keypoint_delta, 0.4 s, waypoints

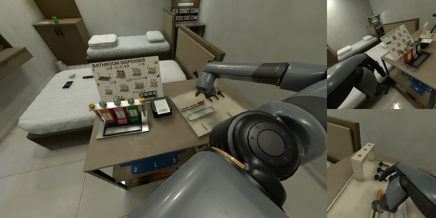R 247 453 539, -16 89 42, 95 3 30, 36, tips 16 11 123, 27 82 125, 6 44 74, -13 40 67. L -629 260 149, 34 94 6, -15 12 -98, 12, tips 17 -26 124, 25 -67 125, 6 -44 75, -13 -40 66. Base. Head -38 48. Camera 564, 0 74 67, 100 0 0

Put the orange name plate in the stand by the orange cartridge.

R512498498515502509507497503t500500500i500500500m500500499r500500500 L500500500t501500500i500501500m500500500r500500500 B500500500
